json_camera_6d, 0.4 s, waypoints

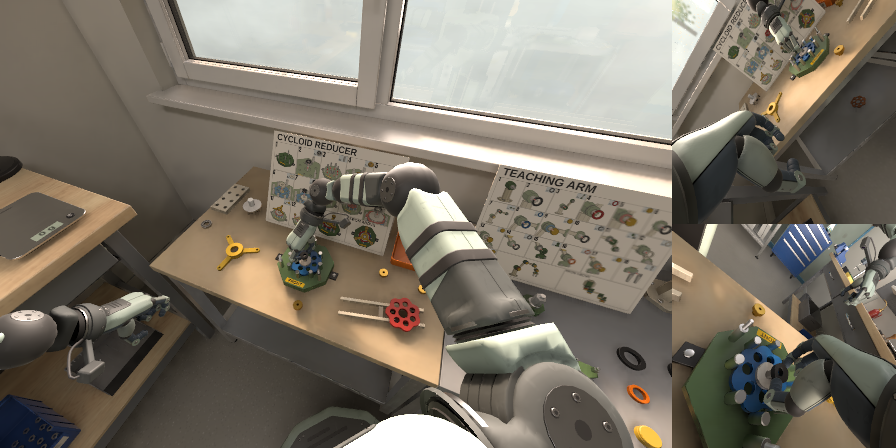R -94 93 725, -1 67 74, -70 52 -49, 11, tips 15 23 91, 15 54 92, 6 37 52, -8 36 47. L -375 209 523, 0 68 74, -37 69 -63, 18, tips 13 -18 91, 14 -61 92, 5 -36 62, -8 -34 55. Base. Head -24 47. Camera 648, 0 -67 -74
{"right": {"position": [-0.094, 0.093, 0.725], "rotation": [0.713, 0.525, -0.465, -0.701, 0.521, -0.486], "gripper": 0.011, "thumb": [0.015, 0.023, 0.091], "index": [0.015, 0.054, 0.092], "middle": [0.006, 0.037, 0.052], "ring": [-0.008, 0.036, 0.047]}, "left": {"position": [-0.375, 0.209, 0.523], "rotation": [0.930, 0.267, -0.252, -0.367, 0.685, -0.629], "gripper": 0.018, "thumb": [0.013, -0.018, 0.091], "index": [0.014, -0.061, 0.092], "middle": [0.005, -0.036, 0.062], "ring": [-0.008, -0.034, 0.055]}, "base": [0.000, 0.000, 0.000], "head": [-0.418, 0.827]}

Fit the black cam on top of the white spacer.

{"right": {"position": [-0.095, 0.095, 0.726], "rotation": [0.677, 0.569, -0.467, -0.735, 0.487, -0.472], "gripper": 0.000, "thumb": [0.014, 0.028, 0.089], "index": [0.016, 0.048, 0.089], "middle": [0.006, 0.037, 0.052], "ring": [-0.008, 0.036, 0.047]}, "left": {"position": [-0.375, 0.209, 0.522], "rotation": [0.930, 0.268, -0.252, -0.367, 0.685, -0.629], "gripper": 0.018, "thumb": [0.013, -0.018, 0.091], "index": [0.014, -0.061, 0.092], "middle": [0.005, -0.036, 0.062], "ring": [-0.008, -0.034, 0.056]}, "base": [0.000, 0.000, 0.000], "head": [-0.417, 0.827]}
